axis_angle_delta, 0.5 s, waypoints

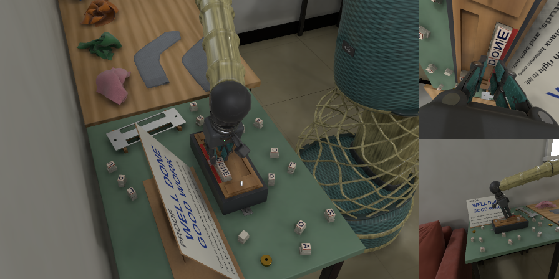R 727 214 93, 1 -32 -95, 100 0 1, 19. Camera 973 863 822, -24 -67 -70, -94 35 -2

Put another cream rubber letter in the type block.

position: 0.0 0.1 -0.2; gripper: 2.9
